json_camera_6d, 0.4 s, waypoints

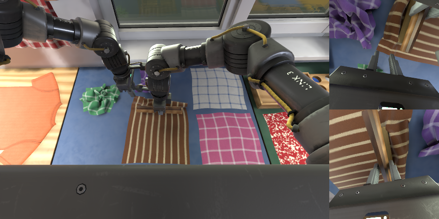R -17 -2 738, 0 46 89, 4 -88 46, 28. L -143 -84 738, 14 47 87, -3 88 -47, 29. Base. Head 0 62. Camera 1474, 0 -47 -88
{"right": {"position": [-0.017, -0.002, 0.738], "rotation": [-0.999, -0.038, 0.022, 0.044, -0.885, 0.464], "gripper": 0.028}, "left": {"position": [-0.143, -0.084, 0.738], "rotation": [0.989, -0.040, -0.141, -0.031, 0.883, -0.469], "gripper": 0.029}, "base": [0.000, 0.000, 0.000], "head": [-0.001, 1.081]}

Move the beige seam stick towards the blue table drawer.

{"right": {"position": [-0.016, -0.017, 0.746], "rotation": [-0.999, -0.038, 0.022, 0.044, -0.885, 0.463], "gripper": 0.025}, "left": {"position": [-0.143, -0.084, 0.738], "rotation": [0.989, -0.039, -0.139, -0.031, 0.883, -0.468], "gripper": 0.028}, "base": [0.000, 0.000, 0.000], "head": [-0.004, 1.082]}
